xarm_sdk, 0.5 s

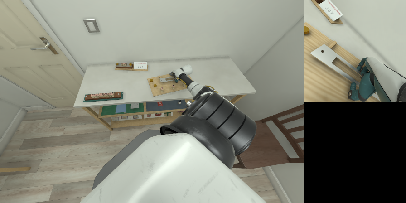R 393 -660 3, 0 -1 -100, 87 -50 0, 23, tips 17 21 106, 17 73 107, 7 45 63, -10 42 56, -22 42 51. Base. Head -43 58. Camera 43 -53 708, 38 -35 -85, -68 -73 0
arm.set_servo_cartesian([392.8, -659.6, 3.1, 180.0, 0.4, 60.2])
arm.set_gripper_position(206)
arm.move_thumb(16.7, 20.7, 106.2)
arm.move_index(17.1, 73.1, 106.8)
arm.move_middle(6.5, 44.7, 62.9)
arm.move_ring(-10.4, 42.4, 55.9)
arm.move_little(-21.9, 41.8, 51.1)
base.move(0.0, 0.0, 0.0)
head.move(-42.8, 58.3)

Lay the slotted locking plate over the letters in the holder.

arm.set_servo_cartesian([394.0, -659.8, 40.5, 179.9, 0.5, 60.3])
arm.set_gripper_position(70)
arm.move_thumb(18.3, 37.6, 101.1)
arm.move_index(19.1, 57.2, 100.6)
arm.move_middle(6.6, 44.7, 62.8)
arm.move_ring(-10.6, 42.7, 55.5)
arm.move_little(-21.3, 41.0, 51.3)
